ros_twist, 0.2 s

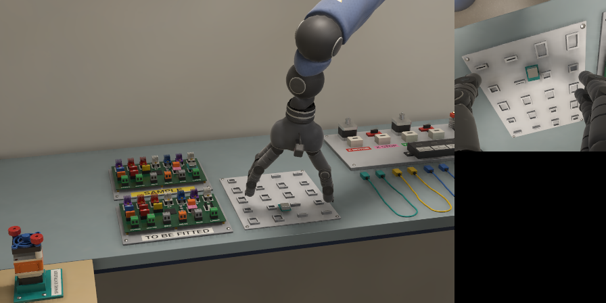R 673 -109 54, 15 -7 -99, 89 44 10, 149, tips 0 -87 178, 15 85 180, -15 85 180. Base. Camera 6 1235 774, 48 -78 -39, -85 -52 -1

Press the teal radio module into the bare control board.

twist: {linear: {x: 0.000, y: 0.000, z: 0.000}, angular: {x: 0.00, y: 0.00, z: 0.00}}
gripper: {position: 0.152}
thumb: {thumb_x: 0.000, thumb_y: 0.000, thumb_z: 0.000}
index: {index_x: 0.000, index_y: 0.018, index_z: -0.002}
middle: {middle_x: 0.000, middle_y: 0.020, middle_z: -0.007}
cmd_vel: {linear: {x: 0.000, y: 0.000}, angular: {z: 0.00}}
